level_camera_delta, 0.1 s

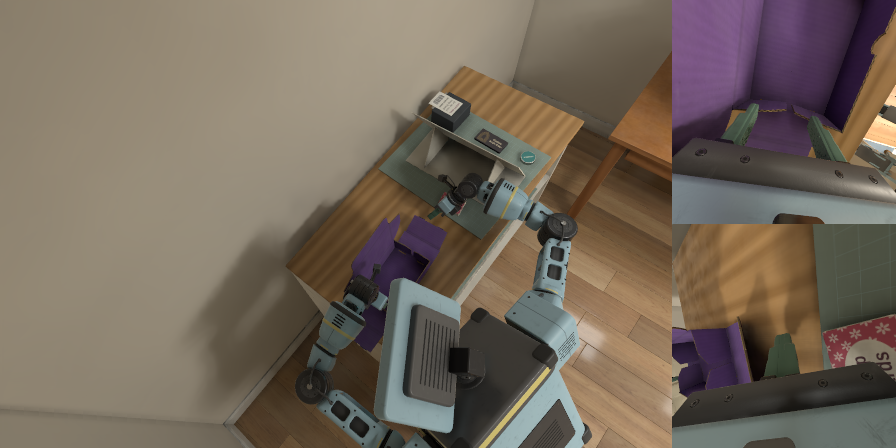R 122 1536 753, -61 78 -12, 51 50 70, 0. L -102 1484 427, 8 99 14, 81 2 -59, 69. Base. Camera 1562, -14 89 43, 99 16 0

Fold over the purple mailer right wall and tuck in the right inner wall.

R499501501500500500501 L498515499498500499502
